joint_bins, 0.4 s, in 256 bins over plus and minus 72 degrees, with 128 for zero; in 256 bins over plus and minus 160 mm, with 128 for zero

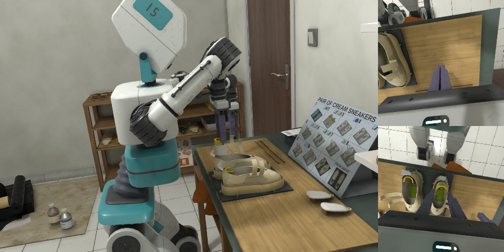R joints 127 -3 -109 98 -53 69 86, 330 77 193, 0 0 -100, -3 100 0, 43. L joints 94 61 -92 111 92 -91 -129, 427 288 127, 0 0 -100, -2 100 0, 2. Torso joints 257. Base. Camera 83 -1161 635, 9 95 -29, 99 -12 -10

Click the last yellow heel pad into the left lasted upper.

127 127 127 128 127 126 129 75 128 128 128 128 128 128 128 12 128 128 128 128
